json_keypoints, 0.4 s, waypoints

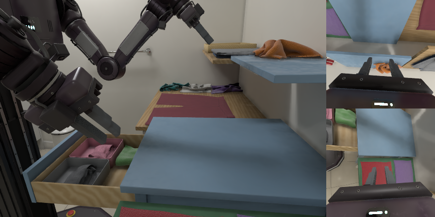R 430 -264 348, 45 43 -78, 87 0 50, 24. L 642 152 503, 66 -1 -76, 3 100 0, 50. Base. Camera 585 -579 510, -14 93 -33, 99 14 -4
{"right": {"points": [375.6, -314.7, 441.9, 411.0, -263.7, 336.9, 448.9, -263.6, 358.9]}, "left": {"points": [563.9, 153.9, 593.5, 643.4, 187.0, 502.9, 641.6, 117.4, 502.7]}, "base": [0.0, 0.0, 0.000]}

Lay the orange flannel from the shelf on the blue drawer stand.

{"right": {"points": [375.4, -314.5, 442.0, 410.8, -263.4, 337.0, 448.7, -263.3, 359.0]}, "left": {"points": [697.6, 156.6, 585.2, 783.1, 188.6, 499.9, 780.8, 119.1, 499.9]}, "base": [0.0, 0.1, 0.000]}
